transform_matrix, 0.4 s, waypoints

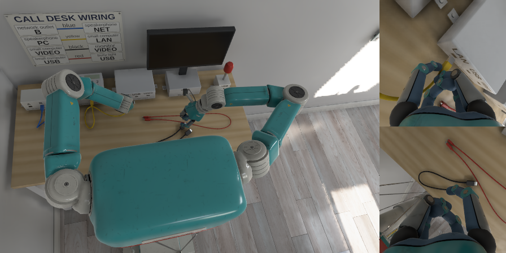R 328 -137 190, 9 46 -88, -16 -87 -47, 0, tips 0 13 105, 18 0 123, 0 -16 78, -18 0 123. L 523 92 41, 49 -6 -87, 87 5 49, 0, tips 0 -13 105, 11 0 122, 0 15 79, -11 0 122. Base. Camera -165 91 1196, 40 -22 -89, -21 -97 15
right matrix: 0.983 -0.159 0.086 0.328 -0.181 -0.868 0.463 -0.137 0.001 -0.471 -0.882 0.190; gripper: 0.000; thumb: 0.000 0.013 0.105; index: 0.018 0.000 0.123; middle: 0.000 -0.016 0.078; ring: -0.018 0.000 0.123
left matrix: -0.014 0.869 0.495 0.523 0.997 0.048 -0.056 0.092 -0.072 0.493 -0.867 0.041; gripper: 0.000; thumb: 0.000 -0.013 0.105; index: 0.011 0.000 0.122; middle: 0.000 0.015 0.079; ring: -0.011 0.000 0.122
base: 0.000 0.000 0.000

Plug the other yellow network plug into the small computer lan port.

right thumb: 0.000 0.016 0.102; middle: 0.000 -0.017 0.079
left matrix: -0.013 0.865 0.502 0.530 0.998 0.039 -0.041 0.092 -0.055 0.501 -0.864 0.042; thumb: 0.000 -0.016 0.102; index: -0.008 0.000 0.110; middle: 0.000 0.017 0.079; ring: 0.008 0.000 0.110
